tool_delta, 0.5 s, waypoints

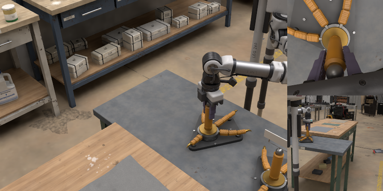R 200 889 1110, 0 100 0, 37 0 -93, 32. Base. Camera 1875, -3 58 81, 100 6 0

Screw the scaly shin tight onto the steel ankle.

R500500500500500513511 B500500500
